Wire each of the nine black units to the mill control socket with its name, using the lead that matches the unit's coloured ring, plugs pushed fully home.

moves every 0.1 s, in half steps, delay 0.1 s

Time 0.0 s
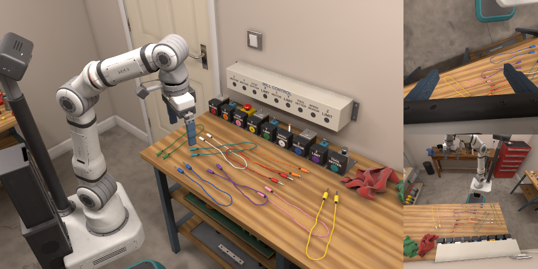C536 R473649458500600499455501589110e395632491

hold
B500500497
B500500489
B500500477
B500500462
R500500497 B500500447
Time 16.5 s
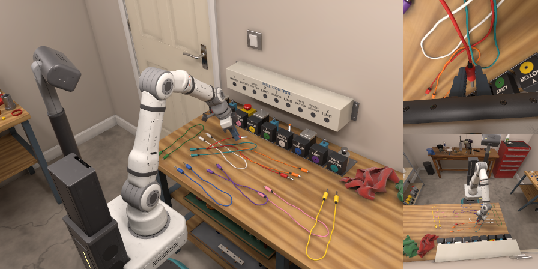C536 R514756593538593499503500600014e447648532

R448502579500472500500
R450504578501472501500
R450506578501470501500
R450508578500470500500
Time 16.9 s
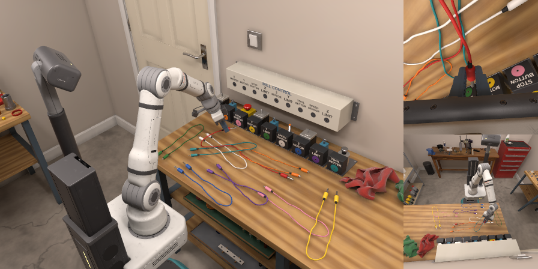C536 R503756610537593507482500598014e444650538

R450512578500472500500
R450514578501472501500
R448518576503472500500
R448520576501472499500
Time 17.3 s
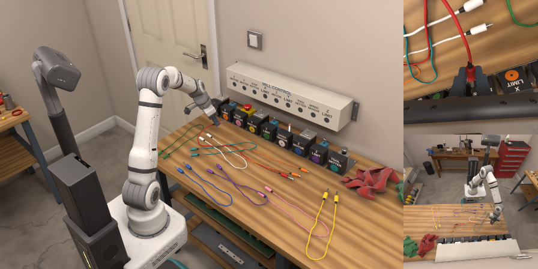C536 R493759627534593514461500592014e442653546

R450522575500472500500
R453524575501472501500
R453526575501472501500
R454526574500474500500
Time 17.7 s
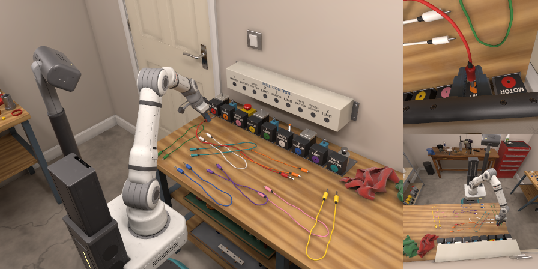C536 R482764643531593521443500582014e440659555

R473526570500480500500
R495526562501486501500
R517522547501492501500
R523516533
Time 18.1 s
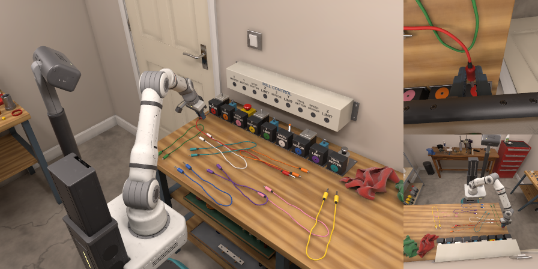C536 R476770658527593526431500573014e439667565

R515508516501500499500
hold
hold
hold
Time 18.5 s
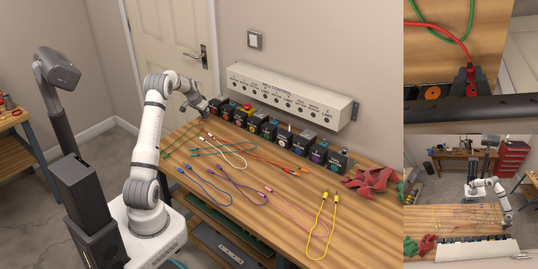C536 R479772662527593527430500572014e441671568

R505500506
R512500510
R515500513
R514500515
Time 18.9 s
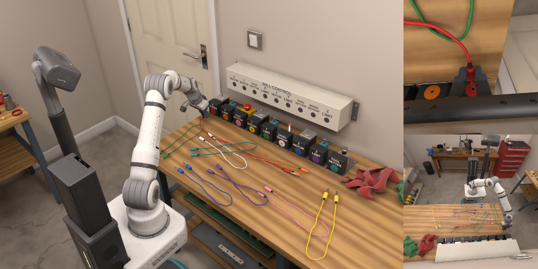C536 R480772663527593527430500572014e442672569

R512498513
R510500510
R508500506
hold
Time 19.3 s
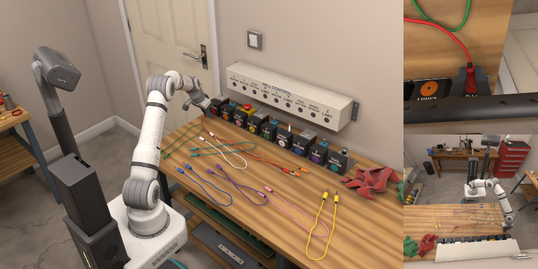C536 R483772666527593527430500572014e443674571

hold
R500500500500502500500
hold
hold
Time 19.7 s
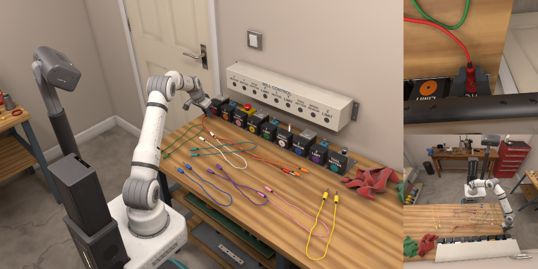C536 R483772666527592527431500572014e443675571

R508500506
R515500513
R521500519
R523502522
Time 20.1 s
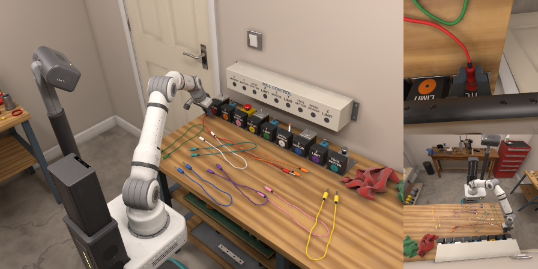C536 R485772668527593526431500572014e444676572

R525502523
R528502526
R521502519
hold
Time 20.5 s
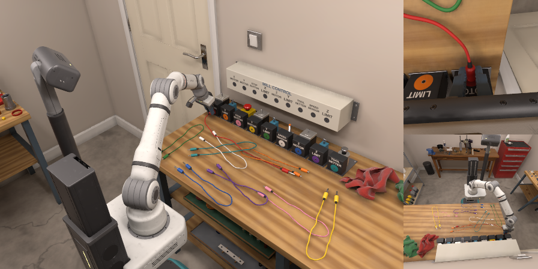C536 R487772670526593524431500572014e446680574

hold
R512502510
R507500504
R501500501
R497500497
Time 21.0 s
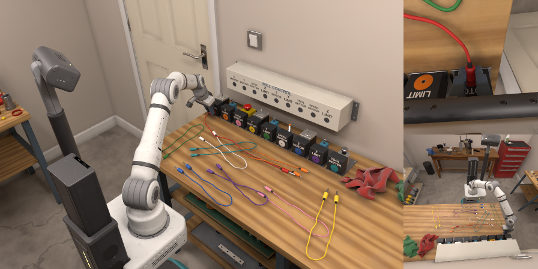C536 R487772670526593525431500572014e446679574

hold
R496500496
hold
hold
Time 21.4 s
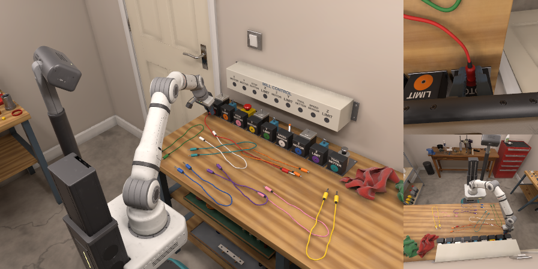C536 R487772670527593527431499572014e446678573

R496500496500500500516
hold
hold
hold
hold
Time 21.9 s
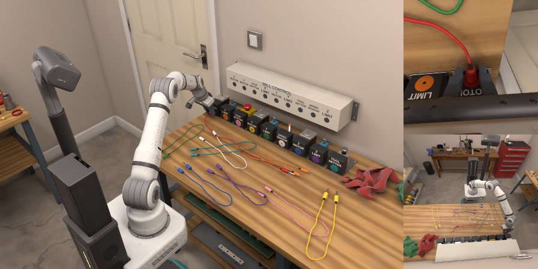C536 R487772669527593527431499572030e445678573

hold
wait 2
R492482491
R482466478500496500500
R476454460500480500500
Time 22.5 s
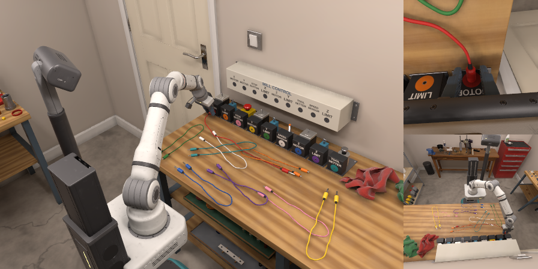C536 R486771669527593526431499572030e445677572

R475458447500464500500
R480468441500452500500
R483480442500446500500
R489488442499442501500
